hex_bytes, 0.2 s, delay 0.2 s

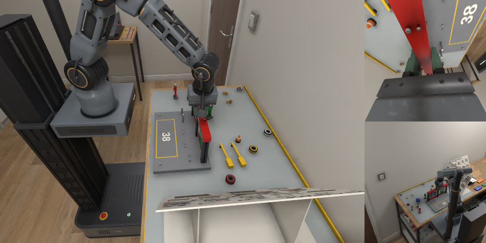R 70 442 556, -1 98 17, -100 0 -9, 26. Base. Camera 609, 0 67 74, 100 -1 0

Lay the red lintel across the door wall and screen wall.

8008008008008008008DB800800800
